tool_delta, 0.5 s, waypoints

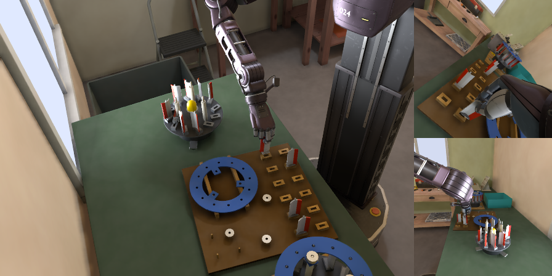R 104 890 813, 1 100 -4, 27 -4 -96, 0, tips 12 33 105, 20 44 106, 5 44 105, -9 35 50, -18 34 45. Base. Camera 1853, -6 73 68, 100 9 0

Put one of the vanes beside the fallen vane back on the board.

R499500520499500505500t500507498i499497499m500497499r500500500l500500500
